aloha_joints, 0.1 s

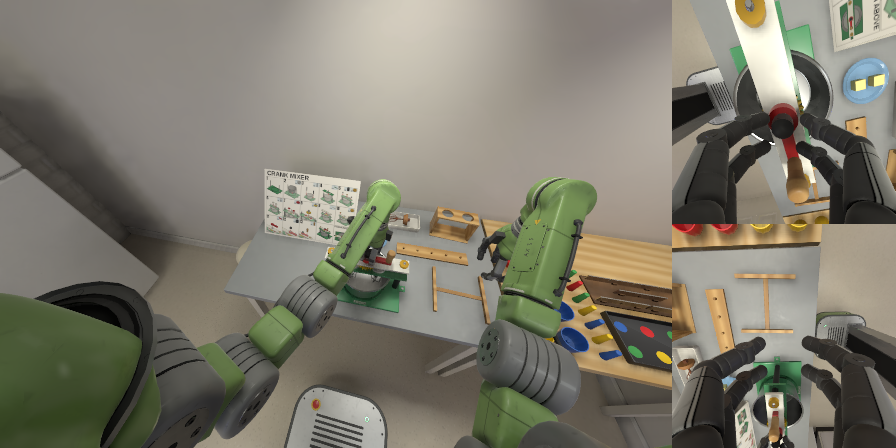R joints 17 -3 91 29 112 158 -86, 514 -329 295, 1 0 -100, -100 0 -1, 40, tips 19 -28 147, 18 28 147, -18 28 146, -18 -28 146. L joints -24 14 50 49 61 -149 -111, 544 -5 211, 0 0 -100, 96 -27 0, 33, tips 19 25 146, 18 -24 146, -18 -23 146, -18 23 146. Torso joints 833. Base. Camera 111 16 838, 64 14 -75, 22 -98 0
[-0.415, 0.251, 0.867, 0.861, 1.062, -2.604, -1.937, 0.26, 0.019, 0.025, 0.146, 0.018, -0.024, 0.146, -0.018, -0.023, 0.146, -0.018, 0.023, 0.146, 0.296, -0.056, 1.595, 0.498, 1.948, 2.754, -1.496, 0.31, 0.019, -0.028, 0.147, 0.018, 0.028, 0.147, -0.018, 0.028, 0.146, -0.018, -0.028, 0.146, 0.833, 0.000, 0.000, 0.000]

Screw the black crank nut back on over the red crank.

[-0.409, 0.235, 0.945, 0.764, 0.999, -2.516, -1.540, 0.26, 0.019, 0.025, 0.146, 0.018, -0.024, 0.146, -0.018, -0.024, 0.147, -0.018, 0.024, 0.146, 0.296, -0.055, 1.594, 0.498, 1.948, 2.754, -1.496, 0.32, 0.019, -0.028, 0.147, 0.018, 0.028, 0.147, -0.018, 0.028, 0.146, -0.018, -0.028, 0.146, 0.833, 0.000, 0.000, 0.000]
